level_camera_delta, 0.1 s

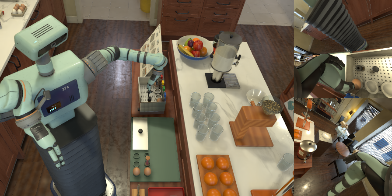R -239 683 388, 0 100 0, 66 0 -75, 81, tips 13 -10 103, 18 89 104, 3 90 105. L 109 1201 1180, 26 95 17, 62 -29 73, 50, tips 13 -8 104, 18 -71 105, 3 -71 105. Base. Camera 1420, 4 74 67, 100 -5 0

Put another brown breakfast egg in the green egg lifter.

R500500500 L489509446496502499501t500500500i500500500m500500500 B500500500
